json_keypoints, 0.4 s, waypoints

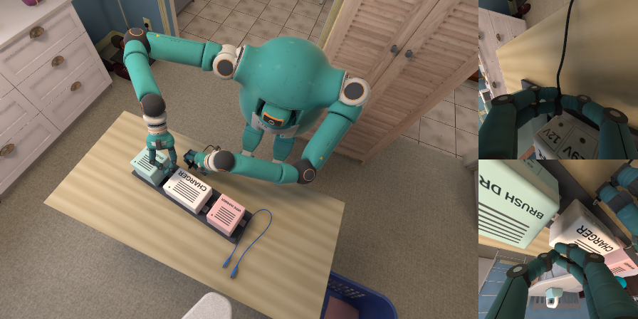R 480 -326 969, 46 21 -86, -42 91 -1, 0, tips 0 -6 144, 12 2 146, -12 2 146. L 390 -275 875, -15 -63 -76, 25 72 -64, 4, tips 0 12 129, 12 -9 130, -12 -11 131. Base. Camera 774 -21 1752, -47 -8 -88, -29 95 7
{"right": {"points": [424.5, -351.4, 1072.6, 484.1, -335.4, 969.2, 475.7, -317.3, 969.1], "thumb": [0.0, -5.8, 144.4], "index": [11.5, 2.5, 146.2], "middle": [-11.5, 2.5, 146.2]}, "left": {"points": [407.6, -199.0, 966.3, 393.3, -265.9, 866.9, 387.1, -283.4, 882.5], "thumb": [0.0, 11.7, 129.4], "index": [11.5, -8.6, 130.3], "middle": [-11.5, -10.7, 131.0]}, "base": [0.0, 0.0, 0.000]}

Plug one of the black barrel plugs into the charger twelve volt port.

{"right": {"points": [424.6, -351.1, 1072.7, 484.1, -335.2, 969.3, 475.7, -317.1, 969.2], "thumb": [0.0, -5.6, 144.3], "index": [11.5, 1.8, 146.0], "middle": [-11.5, 1.8, 146.0]}, "left": {"points": [407.6, -199.0, 966.5, 392.7, -267.3, 868.5, 387.7, -281.8, 881.4], "thumb": [0.0, 4.1, 125.3], "index": [11.5, -3.8, 127.6], "middle": [-11.5, -4.2, 127.4]}}
